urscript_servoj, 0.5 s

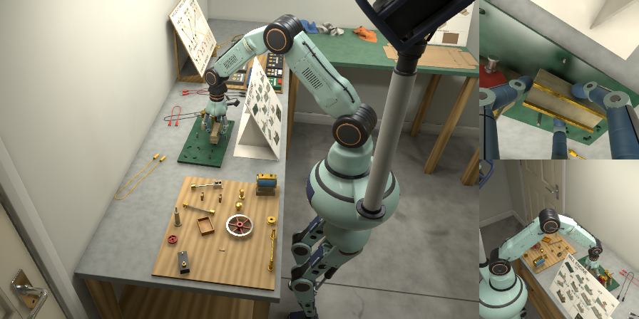R joints 25 40 93 7 44 -118, 495 -224 928, 2 4 -100, 3 100 4, 47, tips 0 -46 146, 22 14 146, -20 13 146. Torso joints 314. Base. Camera 263 1046 1853, 8 -76 -65, -99 -12 3
servoj([0.4393, 0.6938, 1.6150, 0.1145, 0.7627, -2.0598])
rq_move(170)
set_thumb([0.000, -0.046, 0.146])
set_index([0.022, 0.014, 0.146])
set_middle([-0.020, 0.013, 0.146])
set_torso([0.314])
set_base([0.000, 0.000, 0.0000])

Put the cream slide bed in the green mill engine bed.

servoj([0.4397, 0.7150, 1.6181, 0.1186, 0.7387, -2.0652])
rq_move(197)
set_thumb([0.000, -0.040, 0.145])
set_index([0.000, 0.009, 0.136])
set_middle([0.002, 0.008, 0.136])
